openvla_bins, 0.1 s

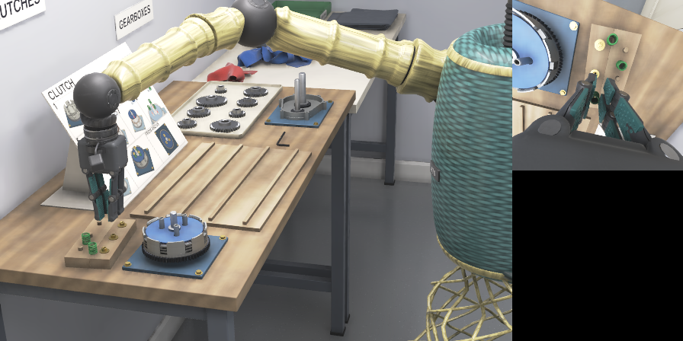R -289 73 1677, 3 92 39, -96 -8 27, 15. Base. Camera 793, -3 -92 -39

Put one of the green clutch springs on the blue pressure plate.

137 123 119 128 128 128 1 128 128 128
